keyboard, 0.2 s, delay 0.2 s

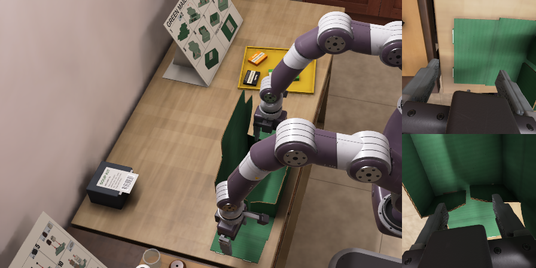R 119 1402 1207, 0 100 0, -94 0 34, 73. L -9 1412 858, 3 100 8, 44 -9 89, 94. Base. Camera 1489, -6 75 66, 100 7 0

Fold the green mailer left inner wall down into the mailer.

-
